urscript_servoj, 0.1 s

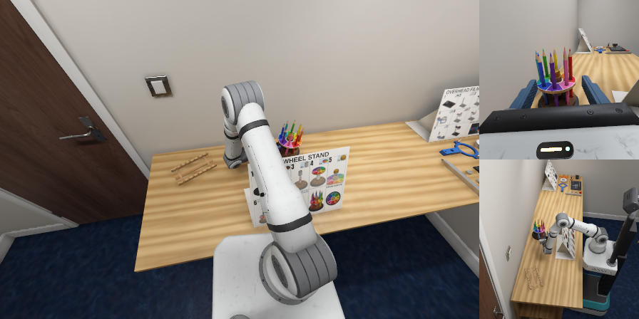R joints -18 57 113 -97 88 -10, 593 -60 158, 43 -90 0, -90 -43 0, 78. Torso joints 559. Base. Camera -1 145 784, 62 -4 -78, -7 -100 0
servoj([-0.3132, 0.9940, 1.9662, -1.6983, 1.5431, -0.1831])
rq_move(74)
set_torso([0.559])
set_base([0.000, 0.000, 0.0000])

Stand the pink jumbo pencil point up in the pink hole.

servoj([-0.3167, 0.9925, 1.9682, -1.6972, 1.5433, -0.1837])
rq_move(1)
